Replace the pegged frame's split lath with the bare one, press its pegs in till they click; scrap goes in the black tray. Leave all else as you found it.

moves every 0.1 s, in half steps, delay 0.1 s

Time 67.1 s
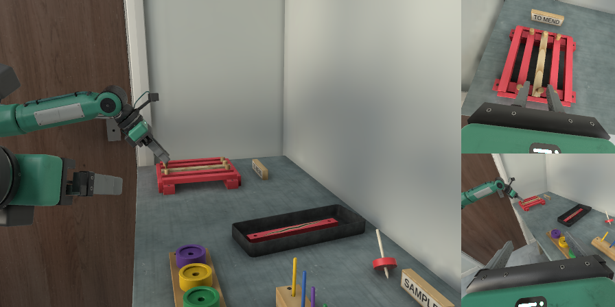C515 R450544375521537591598498479110e399569254 L455581537561578513520501402035e329552528

hold
hold
L499498498500500500464
hold
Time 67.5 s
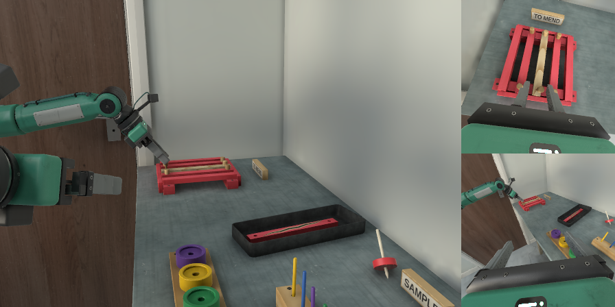C515 R450544375521537591598498479110e399569254 L455581537561578513520501402029e329552528

hold
hold
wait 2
L500498500499500503500
L502500499499500506500
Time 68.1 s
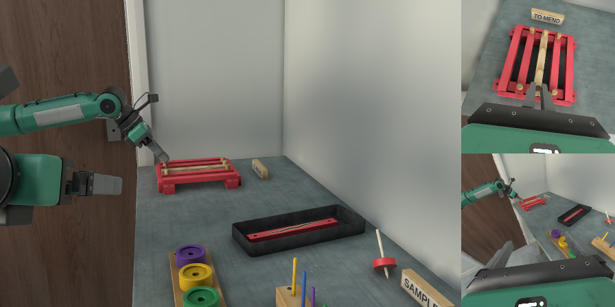C515 R450544375521537591598498479110e399569254 L455581537561578513520501402011e329552528

L502504499499500506500
L499512498
L497520499
L497524499
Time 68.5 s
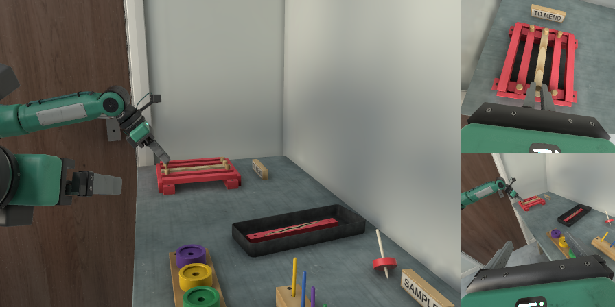C515 R450544375521537591598498479110e399569254 L455583537559580512519500402011e331553528

L499528498
L500534500
L500530500
hold
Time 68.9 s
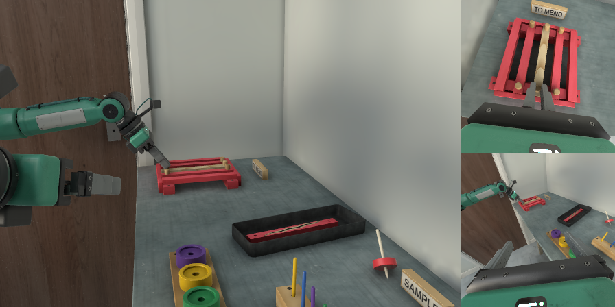C515 R450544375521537591598498479110e399569254 L455586537560579512519501402011e330554527

hold
hold
L500512500
L497502499
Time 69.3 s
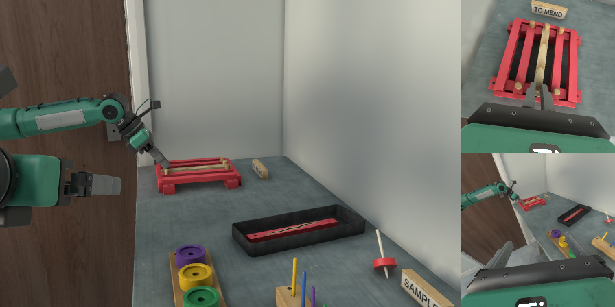C515 R450544375521537591598498479110e399569255 L455586537560579512520501402011e330554527

hold
L499500498
hold
hold
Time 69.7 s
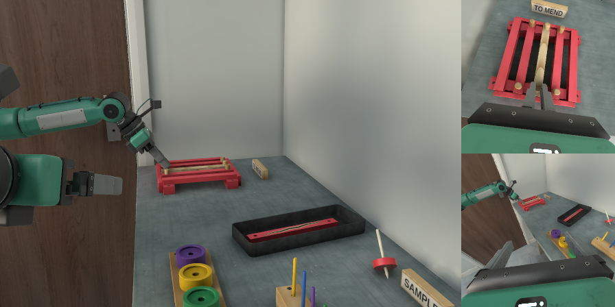C515 R450544375521537591598498479110e399569254 L455586537559580512519501402011e331554527

L499500498500500500527
hold
hold
hold
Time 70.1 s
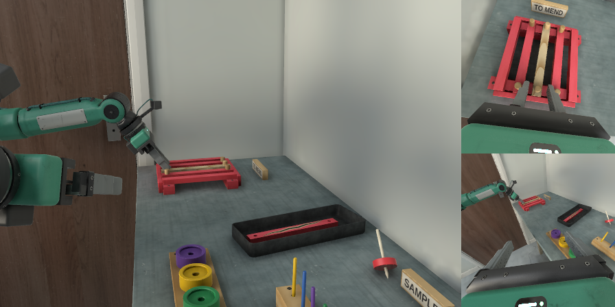C515 R450544375521537591598498479110e399569254 L455586537559580512519501402038e331554527

L497494499
L497484499
L499468498
L494444499
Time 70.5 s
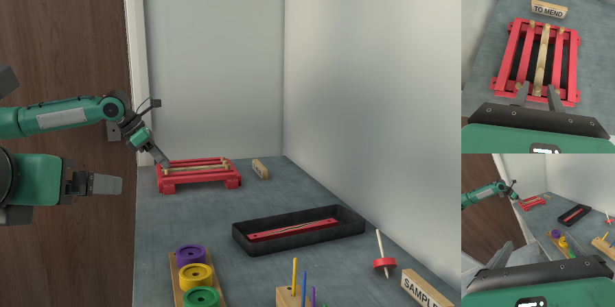C515 R450544375521537591598498479110e399569254 L455583537559580512519500402038e331553528

L490422499
L486418497
L485426495
L488448496
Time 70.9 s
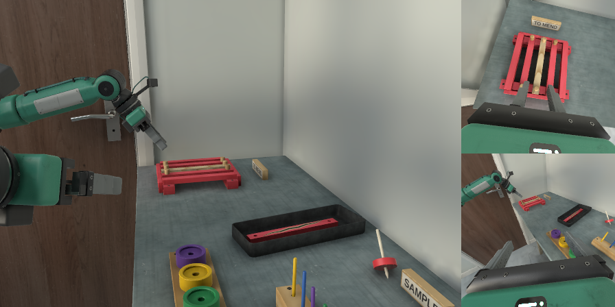C515 R450544375521537591598498479110e399569254 L452566536559580512520501402038e330547531

L492464498
L494480499
L496488498
hold
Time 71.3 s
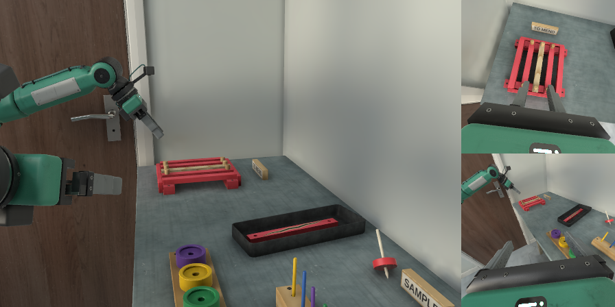C515 R450544375521537591598498479110e399569254 L452563536559580512520500402038e330545532

hold
hold
hold
hold
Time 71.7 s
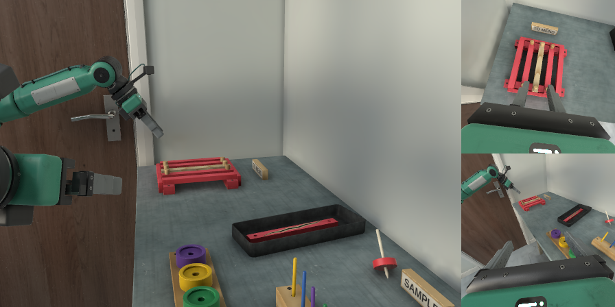C515 R450544375521537591598498479110e399569254 L452563536559580512519501402038e330545532

hold
hold
hold
hold
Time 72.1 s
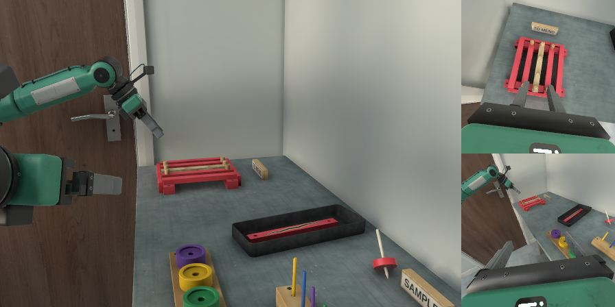C515 R450544375521537591598498479110e399569254 L452563536559580512519501402038e330545532

done
